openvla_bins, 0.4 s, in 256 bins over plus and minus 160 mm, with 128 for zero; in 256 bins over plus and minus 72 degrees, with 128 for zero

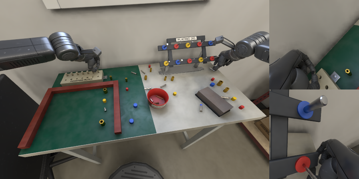R 459 -128 604, -10 58 81, 53 -66 54, 11, tips 18 29 106, 18 66 108, 6 43 74, -10 40 66, -21 39 59. L -204 -114 570, 4 58 81, -12 81 -58, 0, tips 17 -36 106, 19 -54 108, 7 -45 62, -10 -42 56, -22 -41 51. Base. Camera 408, -2 -65 -76

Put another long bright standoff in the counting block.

128 139 141 128 128 128 12 128 132 128 128 124 128 128 128 128 128 128 128 128 128 128 128 134 136 129 131 125 1 128 128 128 128 128 128 128 128 128 128 128 128 128 128 128 128 128 128
